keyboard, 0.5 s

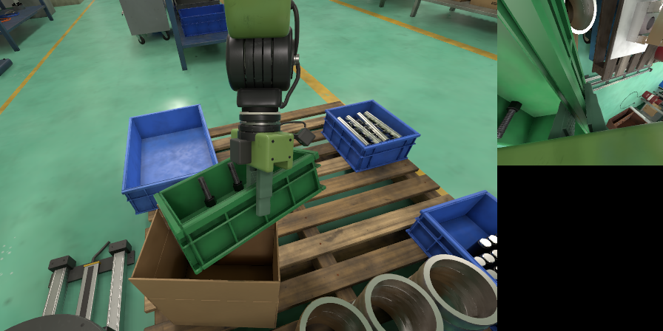R -1 346 238, -5 86 -51, 53 -41 -74, 16. Camera 977, -4 70 72, 100 5 0

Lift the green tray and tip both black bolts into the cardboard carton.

> a57 r15 s75 k6 e11 l4 x16
